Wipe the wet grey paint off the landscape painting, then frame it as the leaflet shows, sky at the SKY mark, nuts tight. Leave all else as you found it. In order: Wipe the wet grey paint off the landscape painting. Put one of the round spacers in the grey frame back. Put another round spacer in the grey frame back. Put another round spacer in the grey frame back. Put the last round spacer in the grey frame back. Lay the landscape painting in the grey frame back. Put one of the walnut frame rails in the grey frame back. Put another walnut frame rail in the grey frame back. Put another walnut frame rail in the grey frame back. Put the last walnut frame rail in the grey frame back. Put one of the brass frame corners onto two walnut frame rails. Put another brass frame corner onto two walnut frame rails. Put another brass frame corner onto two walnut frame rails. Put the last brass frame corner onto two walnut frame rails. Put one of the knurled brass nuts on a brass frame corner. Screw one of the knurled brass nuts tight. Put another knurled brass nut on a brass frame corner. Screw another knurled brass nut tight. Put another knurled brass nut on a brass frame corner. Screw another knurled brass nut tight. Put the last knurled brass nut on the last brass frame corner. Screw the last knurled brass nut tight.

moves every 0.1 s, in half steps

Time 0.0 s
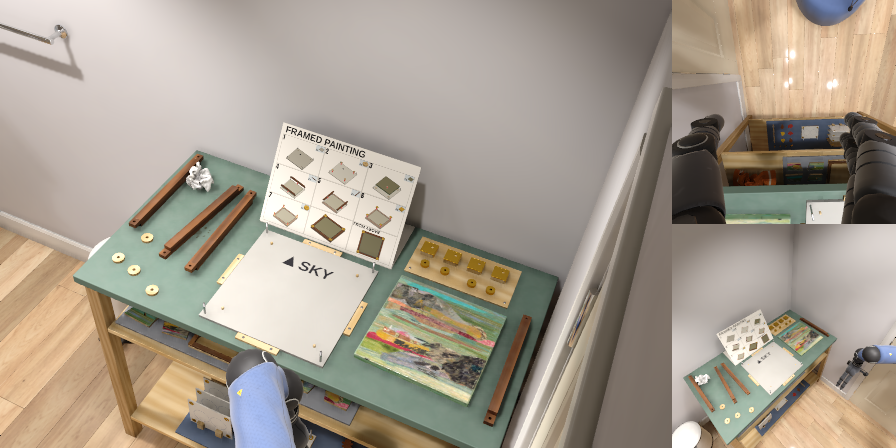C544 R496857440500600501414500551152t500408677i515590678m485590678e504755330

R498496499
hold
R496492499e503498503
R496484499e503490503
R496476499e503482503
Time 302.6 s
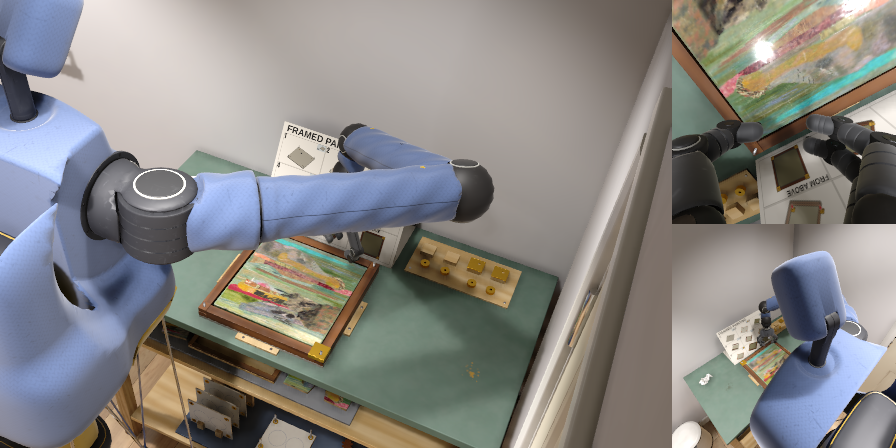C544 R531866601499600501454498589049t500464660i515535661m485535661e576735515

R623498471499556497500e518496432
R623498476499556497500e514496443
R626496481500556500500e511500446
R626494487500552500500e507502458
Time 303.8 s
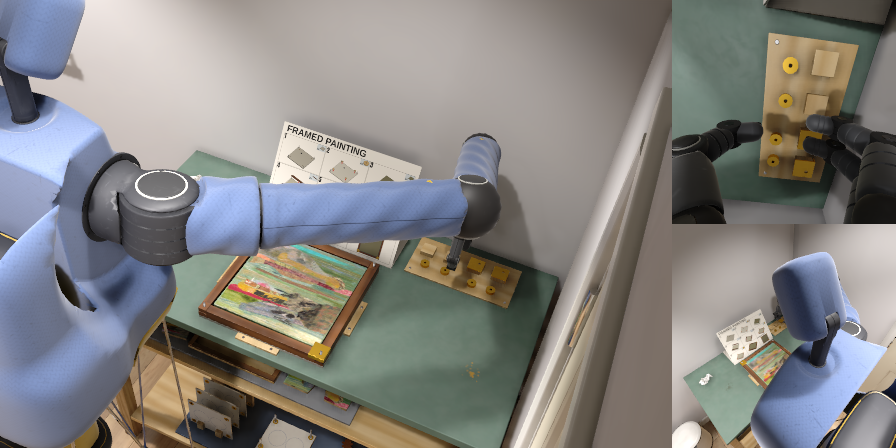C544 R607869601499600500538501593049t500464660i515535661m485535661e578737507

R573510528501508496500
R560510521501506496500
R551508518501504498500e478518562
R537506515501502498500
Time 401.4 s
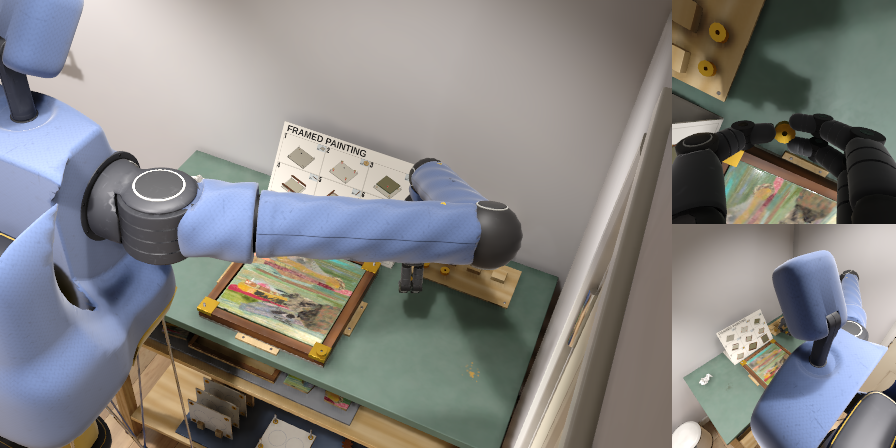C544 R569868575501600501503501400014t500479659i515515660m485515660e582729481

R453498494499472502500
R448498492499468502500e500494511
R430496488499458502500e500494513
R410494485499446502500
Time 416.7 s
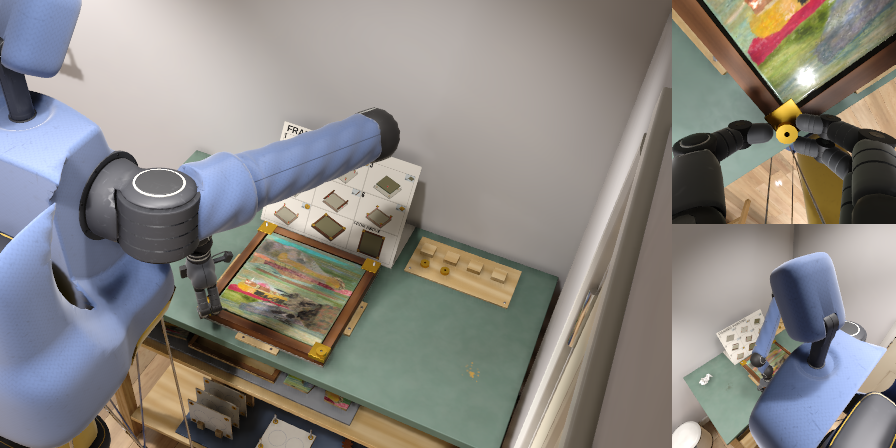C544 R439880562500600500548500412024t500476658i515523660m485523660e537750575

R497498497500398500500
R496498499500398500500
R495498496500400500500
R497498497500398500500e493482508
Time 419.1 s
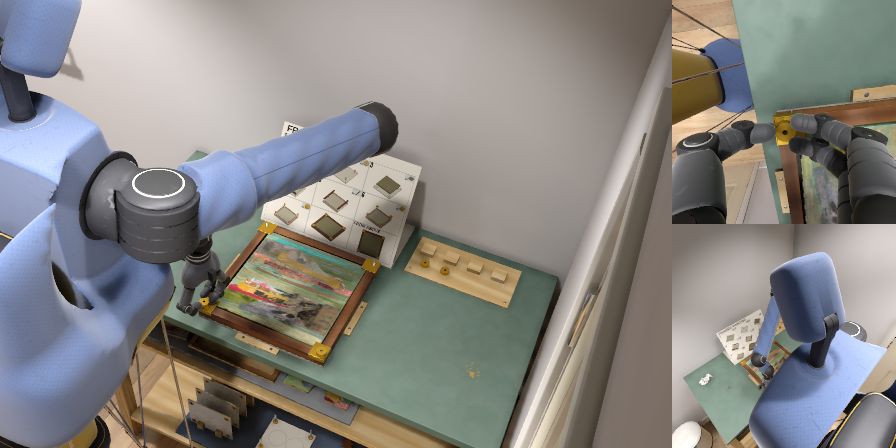C544 R439879561500600500563500578016t500478659i515516660m485517660e536747576

R496498501500590500500t500506497i500498499m500497498
R496498501501598498500t500507496i500496497m500494497e510512489
R496498501501600498500t500506497
R496498501500600500500t500507497i500494497m500493497e507508487
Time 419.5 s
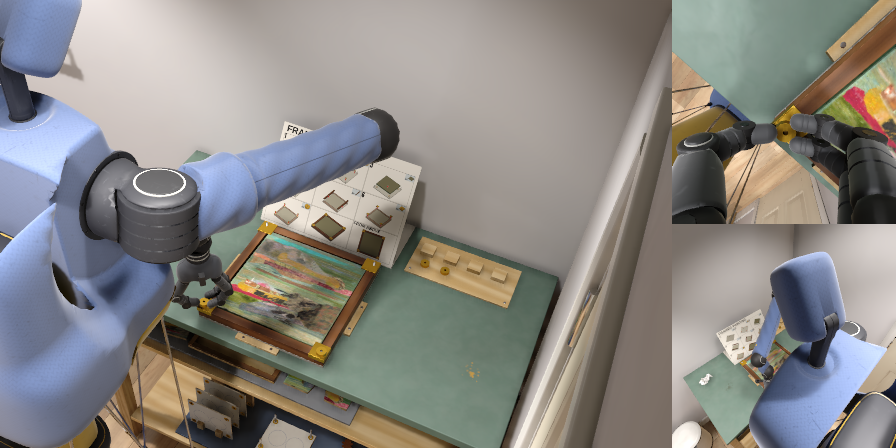C544 R439879561500600500596500530014t500480658i515516660m485518660e537751575

R497498501500600500500
R497498503500600500500t500506498
R497498503500600500500
R497498501501602498500e512512485
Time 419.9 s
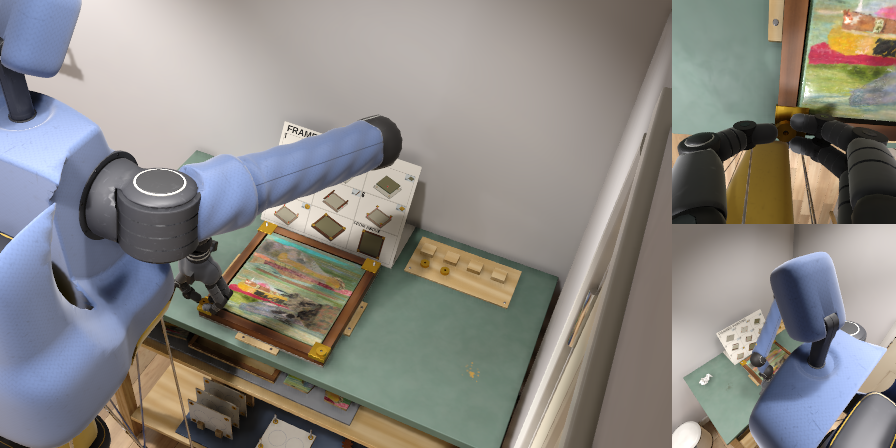C544 R439879561500600500587500450013t500481658i515516660m485518660e539753572

R499498502501602498500
R499498502503602499500
R499498502502602501500e514512478
R499498502500602500500
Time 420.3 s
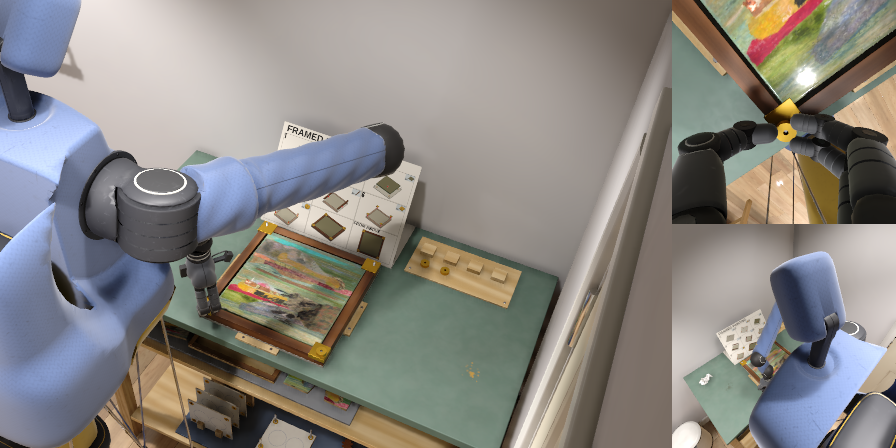C544 R440879562500600500530500405013t500481658i515516660m485518660e540756570

R499498502500602500500
R499498502501602498500e510510484
R499498502501600498500
R499498502501598498500
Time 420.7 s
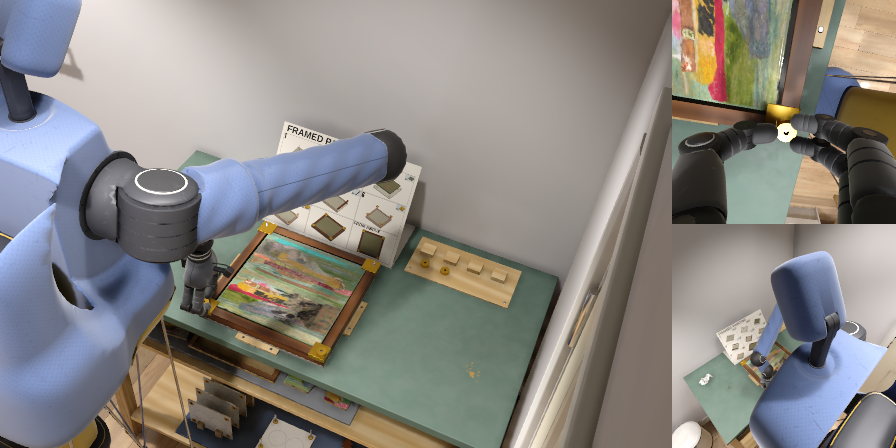C544 R440879562500600500459500409013t500481658i515517660m485518661e541759567

R500498500503598499500e512510483
R500498500503598499500
R500498500500598500500m500491496
R498498499500598500500e510508484
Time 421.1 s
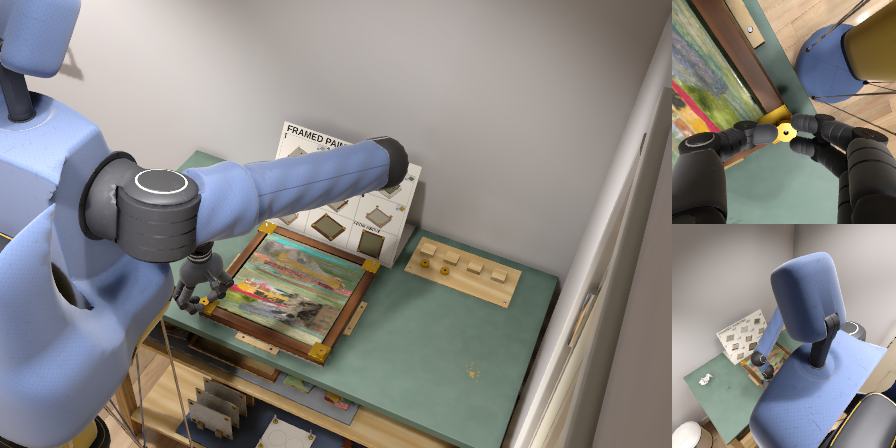C544 R440879561500600500409500458013t500481658i515517660m485518661e543761565

R498498499501598498500
R498498499501598498500
R498498499500598500500
R498498499500598500500e510508484
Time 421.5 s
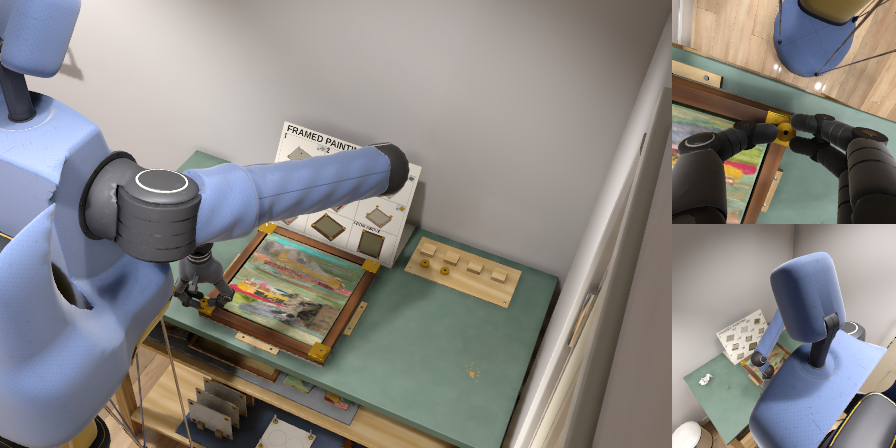C544 R440879561500600500404500527013t500481658i515517660m485518661e543764563

R498498499500598500500
R498498499501596498500
R498498499501596498500e507508487
R498498499500596500500t500505498i500494497m500493496
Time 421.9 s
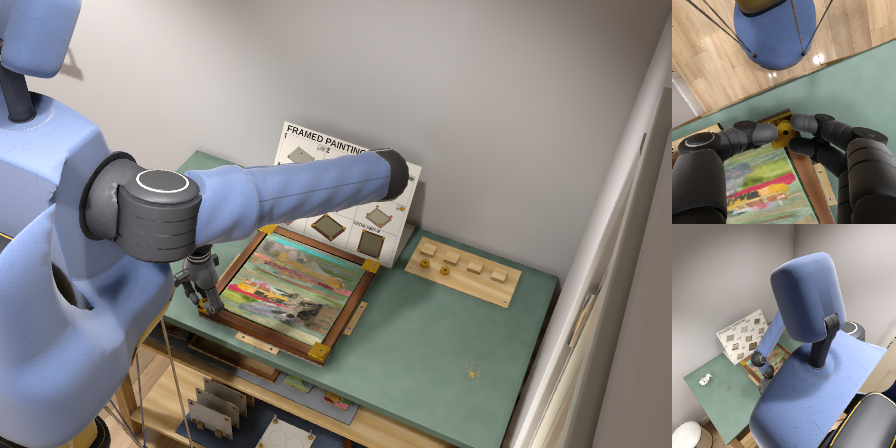C544 R440879561500600500444500583013t500481658i515516660m485517661e543766562

R498498499500584500500t500502499i500497499m500497498e506484502
R498498499500564500500t500499500i500501500m500501500e500466519
R498498499500526500500t500498500i500502500m500502500
R500498500500482500500t500497500i500504500m500504500
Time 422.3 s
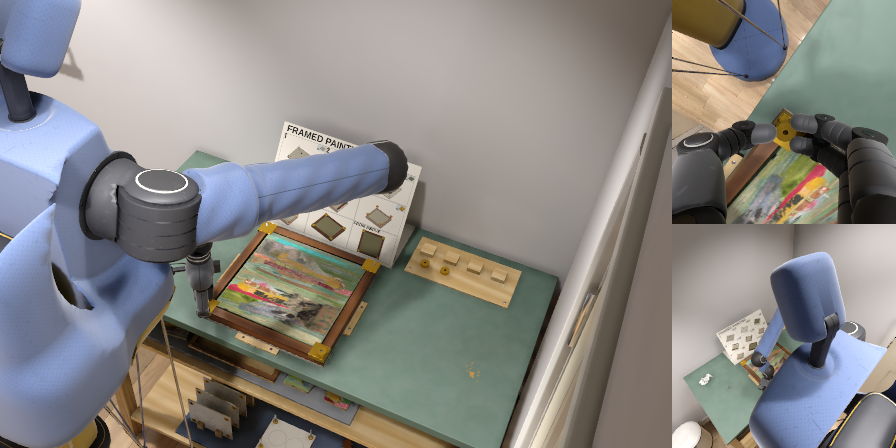C544 R440879561500600500486500599015t500479659i515517660m485518661e542763564

R500498500500442500500t500496500i500505500m500505500e504486499
R500498500500418500500
R500496500498406499500t500499500i500503500
R498498499498402499500
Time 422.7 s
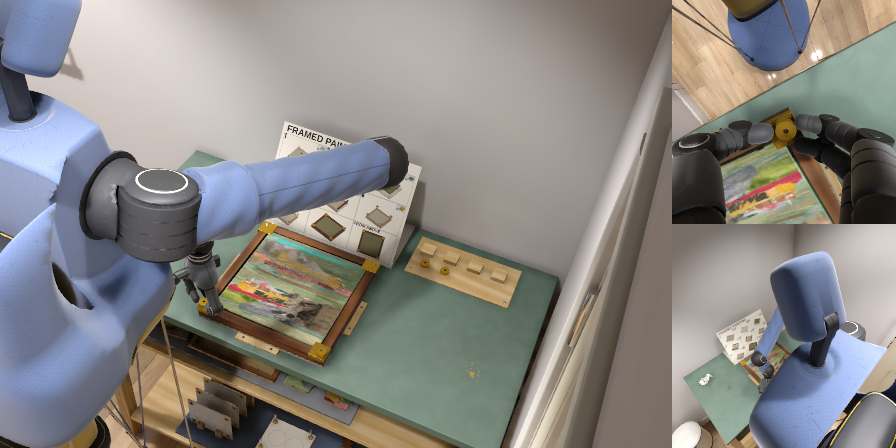C544 R441879561500600500438500579024t500476658i515522660m485523661e542761566

R498498499500402500500e503484503
R498498499500402500500
R499496502500402500500
R497498501500402500500e504484501
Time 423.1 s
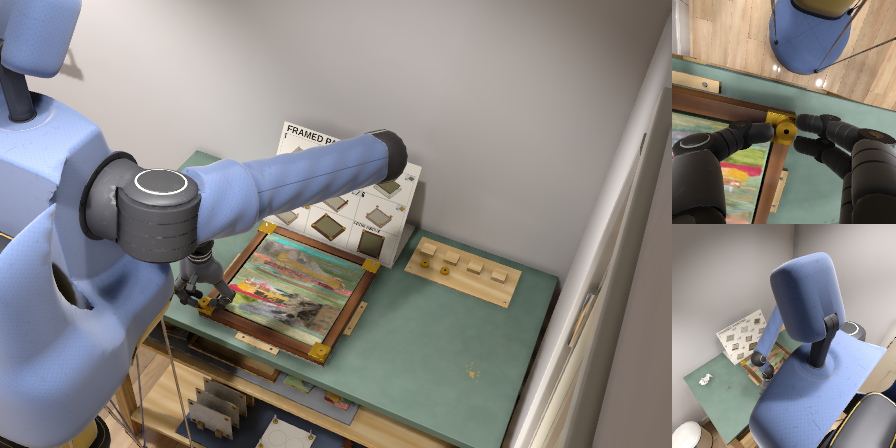C544 R441879561500600500402500519024t500476659i515522660m485523661e541758567

R497498501500404500500m500499499
R497498503500404500500
R497498501500404500500
R496498501500404500500e505502493
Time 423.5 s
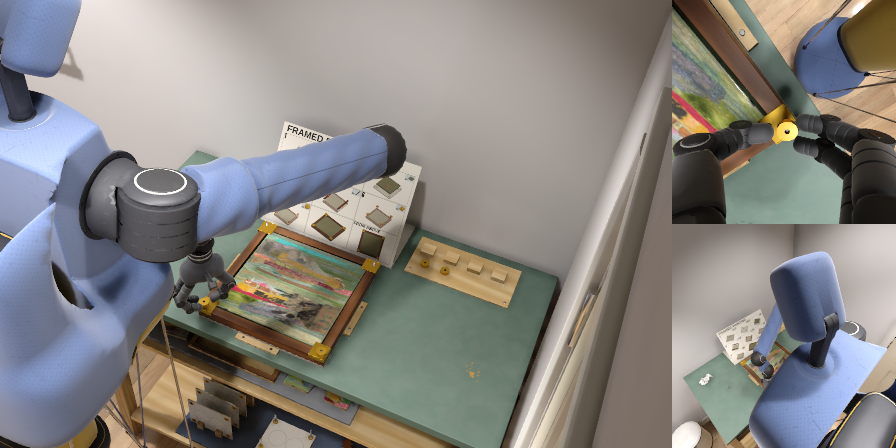C544 R441879562500600500413500451023t500476659i515522660m485522660e541756569

R496498501500404500500
R496498501500402500500
R496496501500400500500
R494498500500400500500e497482509
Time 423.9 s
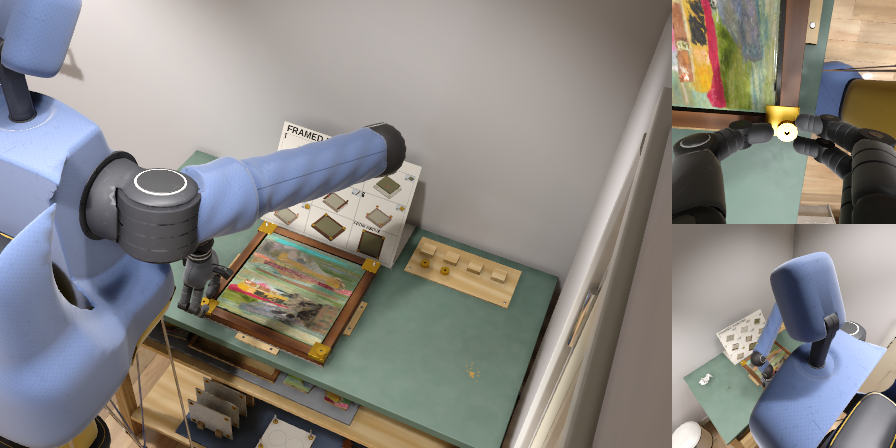C544 R440879562500600500466500406023t500476659i515523660m485522660e540755570

R494498500500400500500
R494498500500398500500
R496498499500398500500
R497498497500398500500e497482508
